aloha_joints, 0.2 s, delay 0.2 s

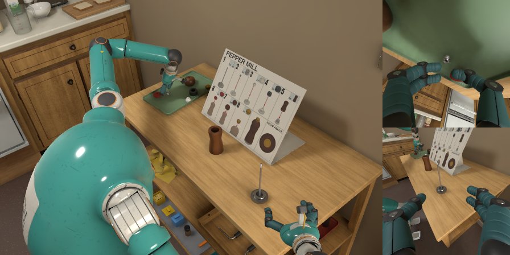R joints 40 55 35 101 115 -96 45, 470 -319 158, 25 89 -37, 96 -27 0, 80, tips 0 -49 146, 12 48 147, -12 48 147. L joints 117 115 -102 110 80 -90 72, 373 588 31, -16 42 -89, -65 -73 -23, 16, tips 0 17 130, 12 -16 131, -12 -16 130. Torso joints 347. Base. Camera 92 -820 960, 21 74 -64, 94 -33 -8
[2.039, 1.999, -1.774, 1.913, 1.391, -1.567, 1.251, 0.13, 0.000, 0.017, 0.130, 0.012, -0.016, 0.131, -0.012, -0.016, 0.130, 0.707, 0.956, 0.610, 1.771, 2.014, -1.682, 0.783, 0.63, 0.000, -0.049, 0.146, 0.012, 0.048, 0.147, -0.012, 0.048, 0.147, 0.347, 0.000, 0.000, 0.000]

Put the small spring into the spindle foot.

[2.020, 1.997, -1.786, 1.891, 1.382, -1.531, 1.239, 0.13, 0.000, 0.018, 0.130, 0.012, -0.016, 0.130, -0.012, -0.016, 0.130, 0.707, 0.956, 0.610, 1.771, 2.014, -1.682, 0.783, 0.63, 0.000, -0.049, 0.145, 0.012, 0.048, 0.147, -0.012, 0.048, 0.147, 0.347, 0.000, 0.000, 0.000]
